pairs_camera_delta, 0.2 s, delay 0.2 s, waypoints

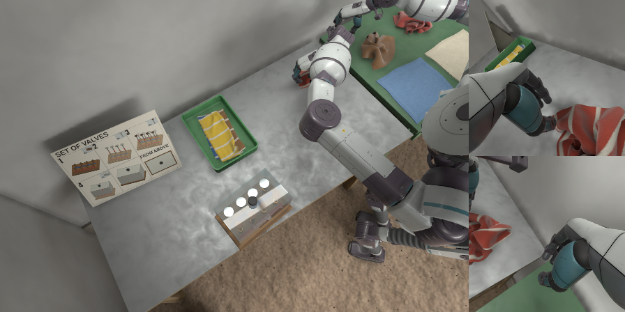R 531 -599 1481, 7 41 91, -90 -37 23, 27, tips 21 35 153, 30 82 155, 6 82 155. L 335 -380 1471, 7 41 91, 97 -24 3, 30, tips 22 -33 153, 30 -83 155, 6 -83 154. Base. Camera 1268, -6 -42 -91

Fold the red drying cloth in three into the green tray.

R: position x=+0 y=+0 z=+0 rotation rx=-0.3 ry=-0.4 rz=-0.4 grip=+1 thumb thumb_x=+0 thumb_y=+0 thumb_z=+0 middle middle_x=+0 middle_y=-1 middle_z=+0 | L: position x=-7 y=+3 z=+11 rotation rx=-0.1 ry=-0.1 rz=+0.2 grip=+1 thumb thumb_x=+0 thumb_y=+0 thumb_z=+0 index index_x=+0 index_y=+0 index_z=+0 middle middle_x=+0 middle_y=+0 middle_z=+0 | base forward=+0 left=+0 turn_left=+0.1
